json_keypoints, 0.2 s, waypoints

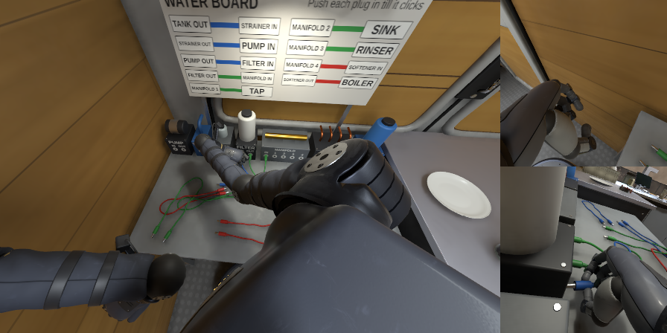R 467 -421 36, -4 -39 -92, -93 -31 18, 0, tips 8 35 105, 19 56 108, 6 45 63, -10 43 56, -22 42 51. L 339 141 162, 50 0 -87, 0 -100 1, 14, tips 18 -26 106, 17 -67 107, 6 -44 75, -10 -40 66, -21 -39 60. Base. Head -49 54. Camera 97 -54 702, 38 -44 -81, -76 -65 0
{"right": {"points": [472.0, -374.1, 146.3, 476.4, -418.3, 34.4, 457.8, -424.6, 37.9], "thumb": [8.3, 35.2, 105.5], "index": [19.3, 55.9, 107.7], "middle": [6.4, 44.6, 62.9], "ring": [-10.1, 43.0, 55.9], "little": [-21.9, 42.3, 51.0]}, "left": {"points": [279.5, 141.3, 265.9, 339.3, 123.7, 162.0, 339.3, 157.8, 161.8], "thumb": [17.6, -26.4, 106.4], "index": [17.5, -67.1, 107.5], "middle": [6.2, -43.9, 74.6], "ring": [-9.8, -40.1, 66.2], "little": [-21.0, -39.1, 59.7]}, "base": [0.0, 0.0, 0.000], "head": [-0.860, 0.948]}

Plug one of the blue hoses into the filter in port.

{"right": {"points": [475.5, -375.0, 149.9, 480.7, -419.9, 38.3, 462.1, -426.3, 41.8], "thumb": [14.8, 44.0, 101.8], "index": [21.8, 41.8, 96.7], "middle": [6.4, 44.6, 62.8], "ring": [-10.2, 43.2, 55.8], "little": [-21.4, 41.8, 51.2]}, "left": {"points": [279.7, 140.5, 265.9, 339.5, 122.9, 162.0, 339.5, 157.1, 161.8], "thumb": [17.6, -26.2, 106.4], "index": [17.0, -66.8, 107.9], "middle": [6.2, -44.0, 74.7], "ring": [-9.9, -40.4, 66.0], "little": [-21.6, -39.3, 59.7]}}
